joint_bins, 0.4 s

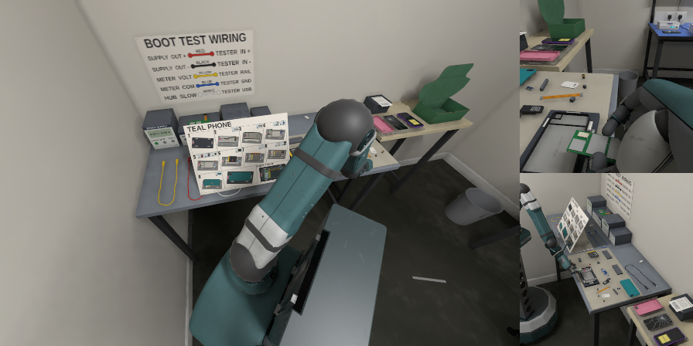R joints 108 33 113 -20 55, -100 -607 916, 34 -57 -75, -86 -51 0, 15, tips 16 21 107, 19 58 109, 6 44 66. Torso joints 592. Base. Head -59 50. Camera -21 107 1540, 33 -55 -77, -86 -51 0

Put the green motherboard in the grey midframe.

121 131 124 130 126 0 128 128 128 128 128 128 128 128 128 128 128 128 128 128 128
